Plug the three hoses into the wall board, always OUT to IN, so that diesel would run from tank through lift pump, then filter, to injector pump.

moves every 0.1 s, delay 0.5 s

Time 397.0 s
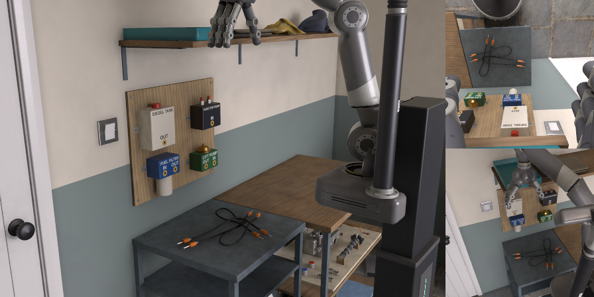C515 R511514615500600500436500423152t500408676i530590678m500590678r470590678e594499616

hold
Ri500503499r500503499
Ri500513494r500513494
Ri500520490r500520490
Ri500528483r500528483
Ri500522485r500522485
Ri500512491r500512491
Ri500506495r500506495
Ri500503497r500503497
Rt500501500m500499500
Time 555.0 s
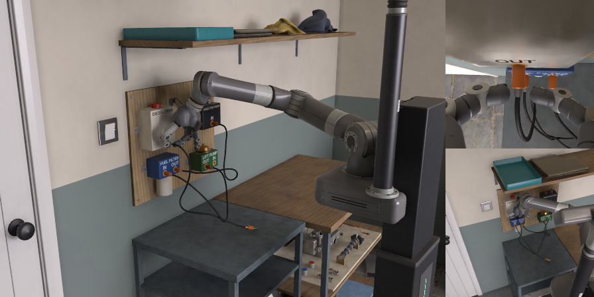C515 R449612671450585516556518581024t500476658i530624657m500523660r470622659e571579699

R527486486500506498500e513476500
R533489483499510497500e514467497
R536493483499515496500e514460493
R538498483498518494500e512457488
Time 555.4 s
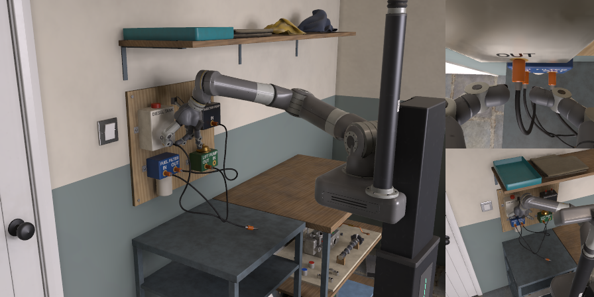C515 R452611669450585516556518581022t500476657i530625657m500522660r470624658e572578699

R538502485497519493500e512457486
R537506486496520494500e511460484
R537511490496521494500e510465484
R536515492495521493500e509471485
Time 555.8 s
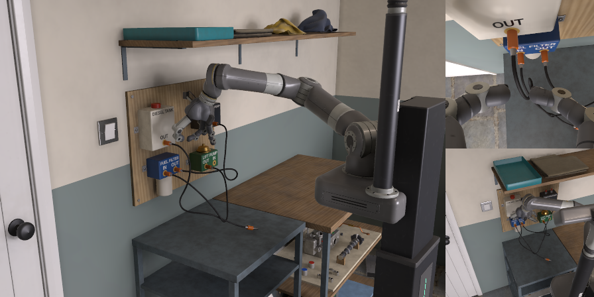C515 R467605662455586523569517571022t500476658i530625657m500522660r470624658e580563699

R534519495495521493500e508477488
R533523497495521494500
R532526499494521495500
R531529501494521495500e508493497
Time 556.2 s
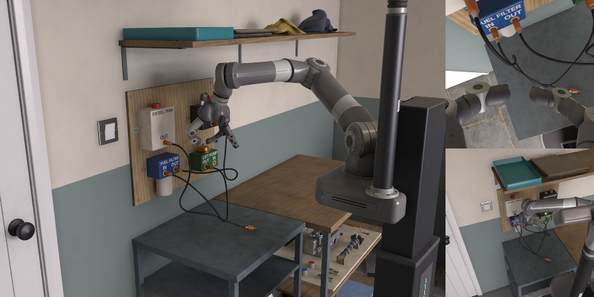C515 R482607657468590529586515549022t500476658i530625657m500522660r470624658e585549694

R529530503493520495500e507499501
R527531504493520496500e508501504
R526533505494521497500e508504506
R525534506494521497500e508508508
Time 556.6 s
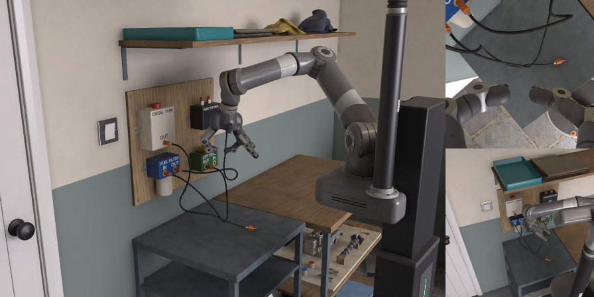C515 R498616655485594530598510519022t500476658i530625657m500522660r470624658e589539689

R522535507493520498500e508511509
R519537509493520498500e508514511
R516538510493520498500e506518513
R512539512494519499500e505522515
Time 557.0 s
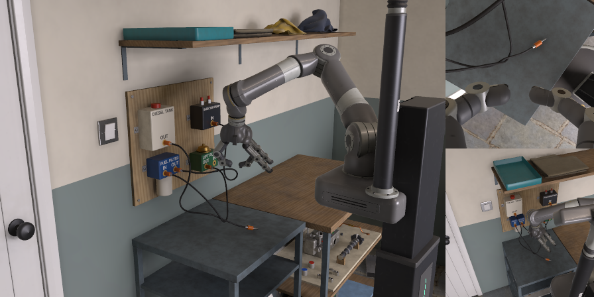C515 R511630656499597523599504486022t500476658i530625657m500522660r470624658e593537689

R508541513494519499500e504524515
R505542514494519500500e503527514
R502542514495517500500e502529514
R501542513496516500500e500530513
